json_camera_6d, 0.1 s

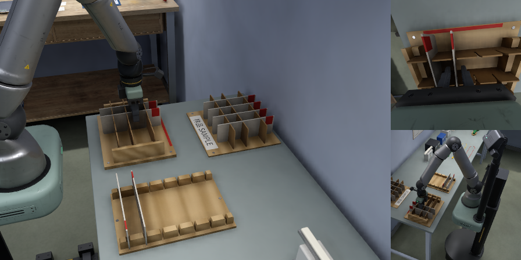R -199 -48 1204, -1 82 58, 29 55 -78, 26. Base. Camera 725, 1 -82 -58
{"arm": {"position": [-0.199, -0.048, 1.204], "rotation": [0.957, -0.157, 0.242, 0.289, 0.554, -0.781], "gripper": 0.026}, "base": [0.000, 0.000, 0.000]}

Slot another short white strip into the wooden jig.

{"arm": {"position": [-0.198, -0.068, 1.188], "rotation": [0.955, -0.168, 0.245, 0.297, 0.556, -0.776], "gripper": 0.026}, "base": [0.000, 0.000, 0.000]}
